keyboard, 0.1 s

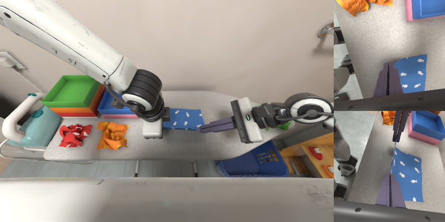R 143 392 189, -68 72 14, 0 -19 98, 2. L -26 403 199, 7 98 19, 0 -19 98, 2. Base. Head 0 55. Camera 1343, 0 82 57, 100 0 0

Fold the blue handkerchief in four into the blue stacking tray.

R> r4 w6 k2 x2 L> r4 w5 k2 x2
